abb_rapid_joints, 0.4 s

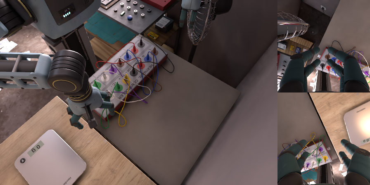R joints 128 51 -123 100 -68 84 -24, 481 -258 224, 0 0 -100, -42 -91 0, 85, tips 19 -51 131, 19 51 131, -19 50 131, -19 -51 131. L joints 101 56 -88 100 -83 99 -21, 481 258 225, 0 0 -100, 42 -91 0, 19, tips 19 17 131, 19 -17 131, -19 -17 131, -19 17 131. Torso joints 731. Base. Camera 745 -328 751, -34 35 -87, 77 64 -4
T_ROB_R: MoveAbsJ [127.8,51.5,-123.0,99.9,-68.3,84.4,-24.3], vmax, fine, tool0;
T_ROB_R: g_MoveTo 84.9;
T_ROB_R: Set_thumb [18.6,-50.5,131.0];
T_ROB_R: Set_index [18.6,50.6,130.7];
T_ROB_R: Set_middle [-18.6,50.1,131.2];
T_ROB_R: Set_ring [-18.6,-50.5,131.2];
T_ROB_L: MoveAbsJ [100.6,56.0,-88.0,99.8,-82.5,99.4,-20.8], vmax, fine, tool0;
T_ROB_L: g_MoveTo 18.5;
T_ROB_L: Set_thumb [18.7,17.3,130.7];
T_ROB_L: Set_index [18.6,-17.4,131.1];
T_ROB_L: Set_middle [-18.6,-16.6,130.6];
T_ROB_L: Set_ring [-18.6,17.1,130.9];
Set_torso [730.9];
Set_base [0.0,0.0,0.0];

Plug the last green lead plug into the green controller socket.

Stop;
